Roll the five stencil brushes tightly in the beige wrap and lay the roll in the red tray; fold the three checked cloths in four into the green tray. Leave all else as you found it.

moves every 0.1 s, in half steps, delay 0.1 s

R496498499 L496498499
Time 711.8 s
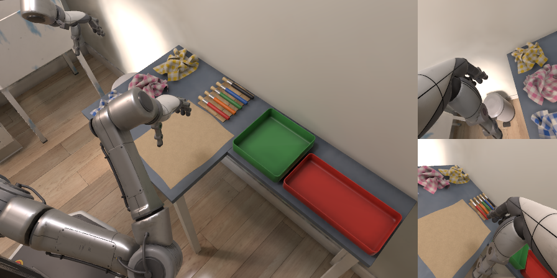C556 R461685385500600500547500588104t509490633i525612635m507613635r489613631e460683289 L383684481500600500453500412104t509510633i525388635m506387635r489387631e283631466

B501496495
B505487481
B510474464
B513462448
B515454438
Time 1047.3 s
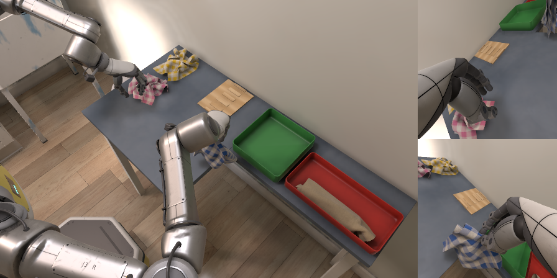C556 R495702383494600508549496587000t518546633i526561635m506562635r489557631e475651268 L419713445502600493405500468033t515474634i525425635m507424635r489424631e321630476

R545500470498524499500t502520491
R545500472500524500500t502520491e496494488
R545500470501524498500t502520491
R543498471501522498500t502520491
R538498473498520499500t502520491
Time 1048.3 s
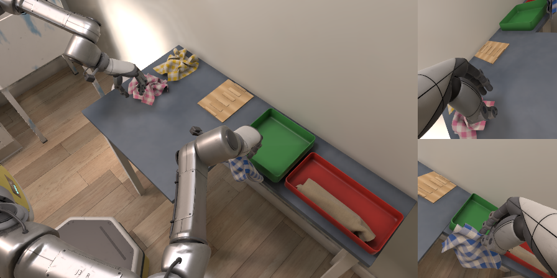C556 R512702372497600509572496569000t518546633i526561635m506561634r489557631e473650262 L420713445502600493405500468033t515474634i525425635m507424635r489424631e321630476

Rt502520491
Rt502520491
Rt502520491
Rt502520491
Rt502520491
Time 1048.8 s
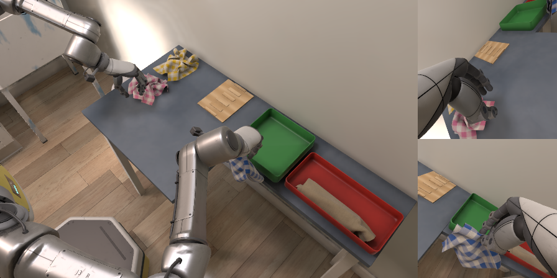C556 R512702372497600509572496569000t518546633i526561635m506561634r489557631e473650262 L420713445502600493405500468033t515474634i525425635m507424635r489424631e321630476

Rt502520491
Rt502520491
Rt502520491
R496496500t502520491
Rt502520491
Rt502520491
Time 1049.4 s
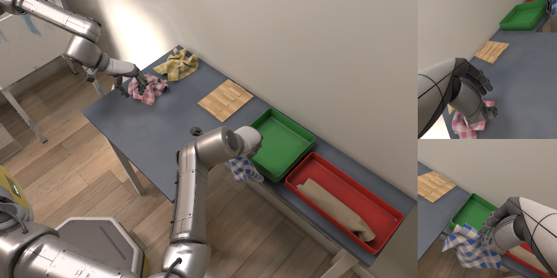C556 R512702372497600509572496569000t518546633i526561635m506561634r489557631e473650262 L419713445502600493405500468033t515474634i525425635m507424635r489424631e321630476

R497498501t502520491
Rt502520491
Rt502520491
Rt502520491
Rt502520491
R499498502t502520491
R504500506t502520491
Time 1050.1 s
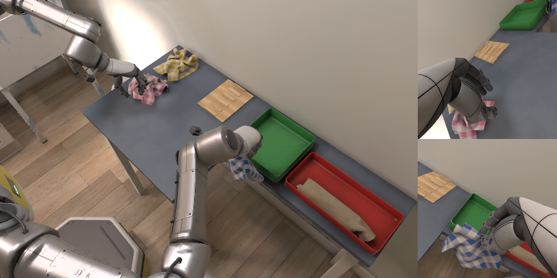C556 R512702372497600509572496569000t518546633i526561635m506561634r489557631e473650263 L419713445502600493405500468033t515474634i525425635m507424635r489424631e321630476

R511504511t502520491
R518506520t502520491
R526510527501502498500t502520491
R531512531t502520491
R531514531t502520491
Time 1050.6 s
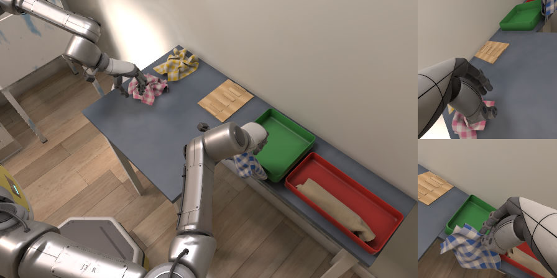C556 R518705377497600509573496568000t518546633i526561635m506561634r489557631e475654269 L420713445502600493405500468033t515474634i525425635m507424635r489424631e321630476

R531514531501500498500t502520491
R530518528t502520491
R526522527t502520491
R524524526t502520491
R524524526t502520491
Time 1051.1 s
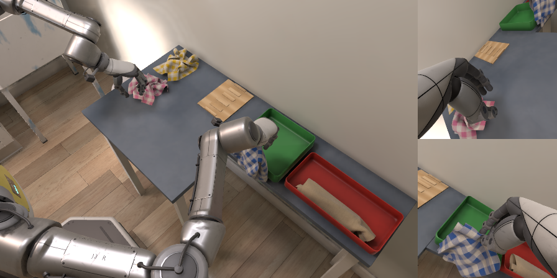C556 R527711386497600509573496569000t518546633i526561635m506561634r489557631e478659278 L420713445502600493405500468033t515474634i525425635m507424635r489424631e321630476

R524524526t502520491
R523524525t502520491e503518537
R521524523t502520491e503516537
R522524521501500498500t502520491e503516537
R521524523t502520491
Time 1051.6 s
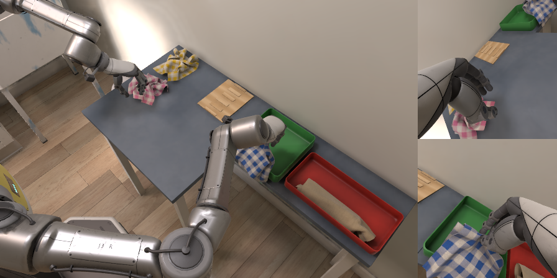C556 R533718391498600509572495569000t518546633i526561635m506561635r489557631e479664287 L419713445502600493405500468033t515474634i525425635m507424635r489424631e321630476

R523522524t502520491
R521522523t502520491
R519522522t502520491
R519520522t502520491
R520520520t502520491
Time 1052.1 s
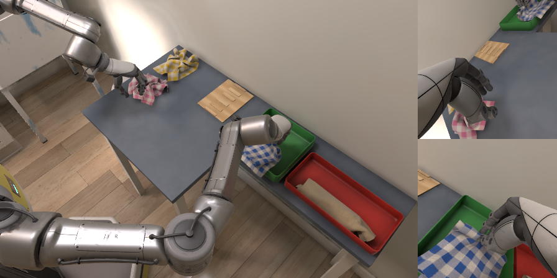C556 R539724397498600509572495569000t518546633i526561635m506561634r489557631e479668296 L419713445502600493405500468033t515474634i525425635m507424635r489424631e321630476

R519520522t502520491
R518520520t502520491
R518518520t502520491
R518518520t502520491
R518518520t502520491
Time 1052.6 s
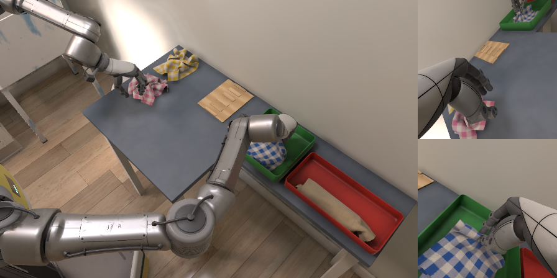C556 R545730403498600509572495569000t518546633i526561635m506561634r489557631e479671306 L419713445502600493405500468033t515474634i525425635m507424635r489424631e321630476

R517516517t502520491
R515512516t502520491
R512510515t502520491
R510510512t502520491
R507506509t502520491
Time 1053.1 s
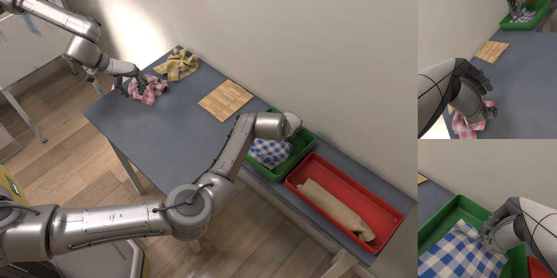C556 R550734407498600509572495569000t518546633i526561635m506561635r489557631e477674316 L419713445502600493405500468033t515474634i525425635m507424635r489424631e321630476

R502502505t502520491
Rt502520491
R498498499t502520491
Rt502520491
Rt502520491
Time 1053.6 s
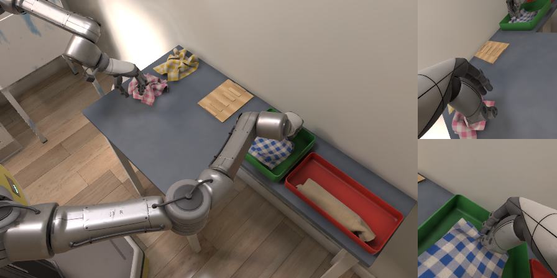C556 R551735408498600509573495569000t518546633i526561635m506561635r489557631e476674318 L419713445502600493405500468033t515474634i525425635m507424635r489424631e321630476

Rt502520491
Rt502520491
Rt502520491
Rt502520491
Rt501517493i497488495m500495498
Rt501513495i497490497m500496499
R495496496t501512495
R493496495t500506498i499494498m500498499r500502500
R494496493t499497500i500500499m500501500r500506500
R494496493t498491501i500504500m500504501r500508500
R493496495t499492501i500503500m500502500r500505500
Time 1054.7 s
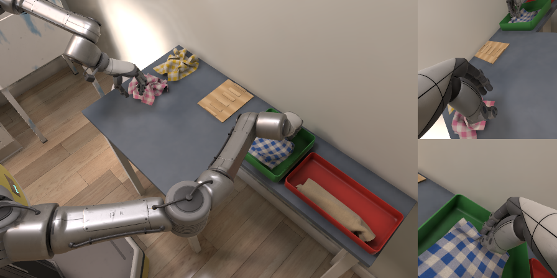C556 R550735407498600509573495569002t517544633i525561635m506562635r489560631e477674316 L419713445502600493405500468033t515474634i525425635m507424635r489424631e321630476

R493494497t499491501i500506500m500505500r500506500
R493488495t499497500i500502500m500502500r500503500
R495482496t500497500i500503500m500503500r500503500
R496476499
R498474499r500501500
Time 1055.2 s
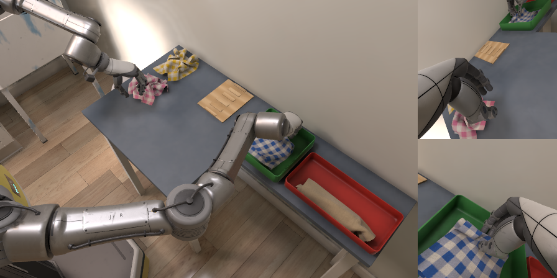C556 R549732407498600509572495569016t516534634i525566635m506566635r489567631e477673314 L419713445502600493405500468033t515474634i525425635m507424635r489424631e321630476

R498472499r500501500
R494472498e503480503
R491468495e502480494
R483464487
R477460481
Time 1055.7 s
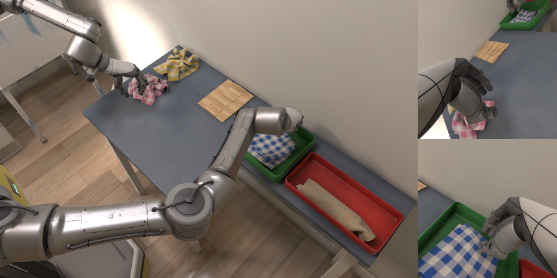C556 R549725406498600509573495569017t516534634i525567635m506567635r489568631e479668311 L419713445502600493405500468033t515474634i525425635m507424635r489424631e321630476

R474456478
R472454477
R469456475499498504500
R466460472495496507500r500499500
R462462471490492509500t500505499i500498500m500499500
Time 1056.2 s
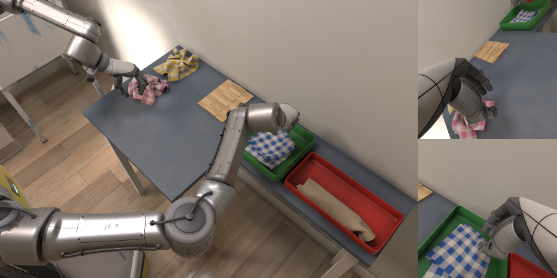C556 R542715401497600509572496569017t516534634i525567635m506567635r489568631e480663300 L419713445502600493405500468033t515474634i525425635m507424635r489424631e321630476

R457464471487490512500t500501500i500499500
R457464471486490514500t500504499i500498499r500499500
R461466473486490514500t500498500i500500501
R467474479489492511500t499500500i500500501
R477482487493494508500t500504499i500497499m500499499
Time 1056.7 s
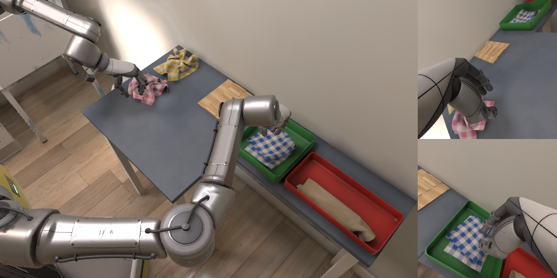C556 R532707393487599498566510574014t516536633i525566635m506566635r489567631e480656295 L419713445502600493405500468033t515474634i525425635m507424635r489424631e321630476

Rt501511497i499494497m500497499
Rt500498501i500501500m500501501
R496498499t499496501i500502501m500502501
Rt499499500i500500501m500501500
Rt500498501i500501500m501500500
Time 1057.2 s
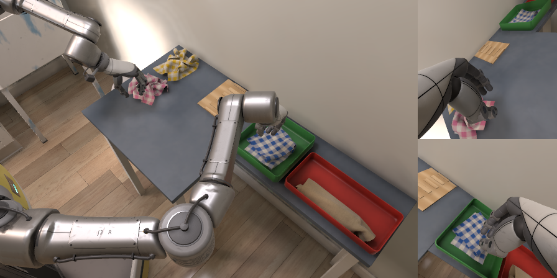C556 R530705392485599495565514575012t516537634i524565635m506566635r489567631e480655295 L420713445502600493405500468033t515474634i525425635m507424635r489424631e321630476

R498498499m500499500
Rt499497501
hold
Rt500501500i501503501
Rt502513499i502521503m501512504r500503501
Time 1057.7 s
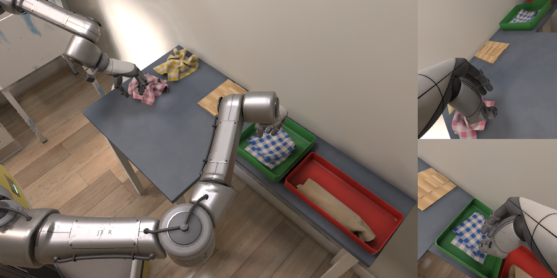C556 R530705392485599495565514575014t516536634i525566635m506566635r489567631e480655295 L419713445502600493405500468033t515474634i525425635m507424635r489424631e321630476

Rt507537490i504556495m501536506r499518504
Rt511556476i504575477m500571495r497550500
Rt512554469i502561471m498579478r494574482
Rt508533477i500534476r493566472
Rt503513489m498525483
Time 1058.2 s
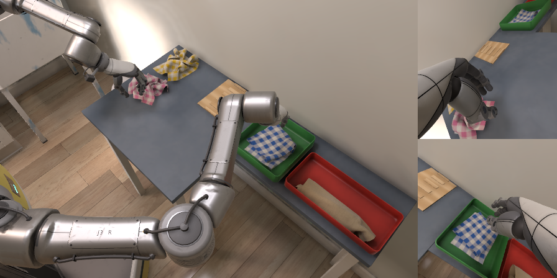C556 R530705392485599495565514575036t529599607i529649611m505653622r483640620e480655295 L419713445502600493405500468033t515474634i525425635m507424635r489424631e321630476

Rt500502498i499502499r498514488
Rt500499498i494481516m499485510r500498502
Rt497483500i490447530m499439519r502461521
Rt495465493i491418525m501399491r505410509
Rt494453485i497419509m502411454r507399465
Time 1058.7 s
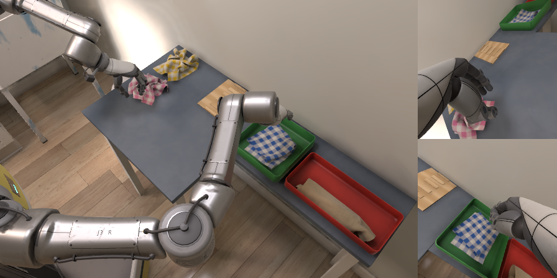C556 R530705392485599495565514575000t527585605i518605637m505595635r483609629e480655295 L419713445502600493405500468033t515474634i525425635m507424635r489424631e321630476

Rt496466484i500447498m502452450r506434444
Rt498482488r503479455
Rt500495494i500492498m501498492
Rt500498497i500497499m500499494r500500495
R497500501t500500496
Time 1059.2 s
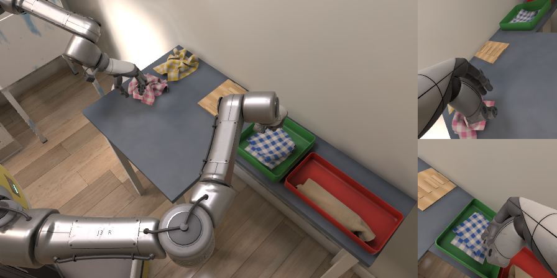C556 R530705392485599495565514575000t522549590i518553635m507547583r489543572e480655295 L419713445502600493405500468033t515474634i525425635m507424635r489424631e321630476

R495506507499500502500t500499498e502500518
R493516514498502506500t500499498i500499500
R489526524499502508500
R487534529498504510500
R484540532498504512500
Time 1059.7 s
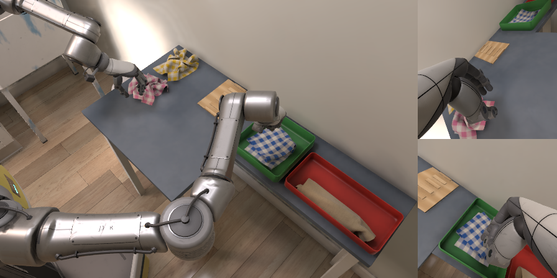C556 R528711396479598495565518574000t522548587i519551634m506547580r489543571e480657301 L419713445502600493405500468033t515474634i525425635m507424635r489424631e321630476

R486540533498504512500
R486540533498504512500
R486540533498504512500
R486540531498504510500
R489536524499502508500
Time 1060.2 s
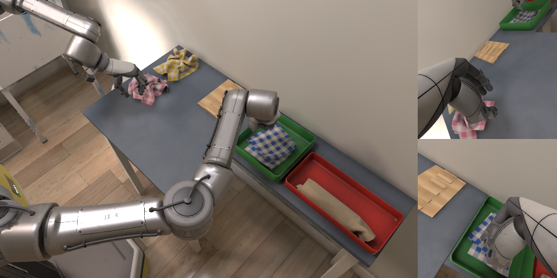C556 R525722405468594493565527571000t522547587i519550634m506547580r489543571e479663313 L419713445502600493405500468033t515474634i525425635m507424635r489424631e321630476

R491530514500502504500
R492526505
R495526502500500500500
R495524502
R495524502
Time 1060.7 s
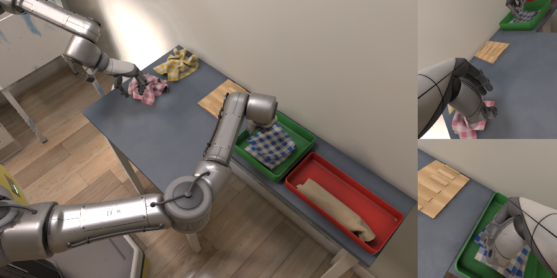C556 R523730407465593493564529571000t522547587i519550634m506547580r489543571e478667316 L419713445502600493405500468033t515474634i525425635m507424635r489424631e321630476

R496524500
R496522499
R498518499e495506513
R497514501
R497508501
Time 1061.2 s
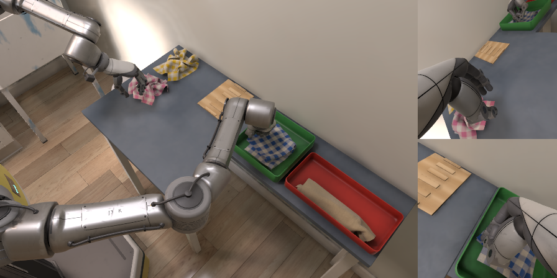C556 R523736408465594494564529571000t522547587i519550634m506547580r489543571e477669317 L419713445502600493405500468033t515474634i525425635m507424635r489424631e321630476

hold
R496498499
hold
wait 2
R498500499
hold
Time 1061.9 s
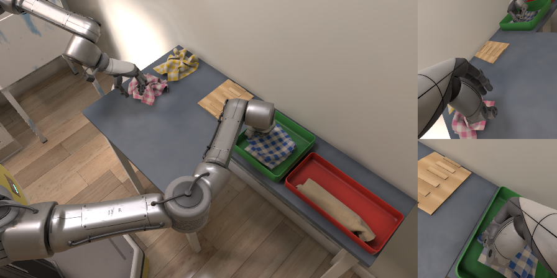C556 R523736408465594494564529571000t522547587i519550634m506547580r489543571e477670317 L419713445502600493405500468033t515474634i525425635m507424635r489424631e321630476

R496500499
R496500499
R499502497
R498502499
hold
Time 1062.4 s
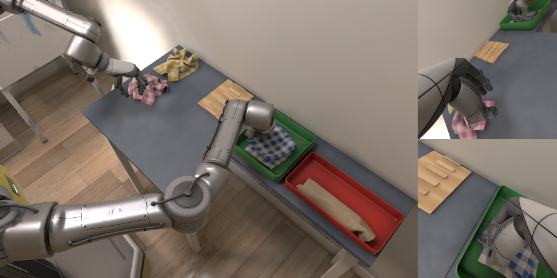C556 R523737408465594494564529571000t522547587i519550634m506547580r489543571e477670318 L419713445502600493405500468033t515474634i525425635m507424635r489424631e321630476

R496500499
hold
R499502497
R498502499
hold
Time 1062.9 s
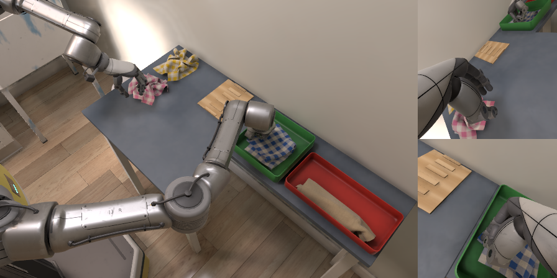C556 R523738408465594494564529571000t522547587i519550634m506547580r489543571e477671318 L419713445502600493405500468033t515474634i525425635m507424635r489424631e321630476

R496500499
hold
hold
R497498497
R496498494i500502501
R493498491
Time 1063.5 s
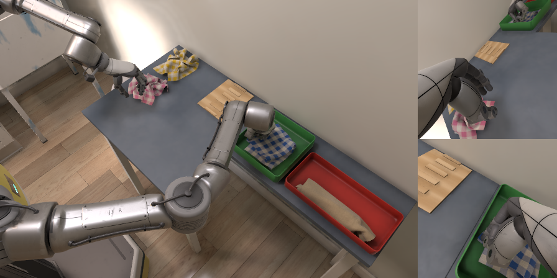C556 R523738407465594494564529571000t522547587i519551634m506547580r489543571e477671317 L419713445502600493405500468033t515474634i525425635m507424635r489424631e321630476

R490500488
R490500486i499502501
R490500486
R490500486
R490500488
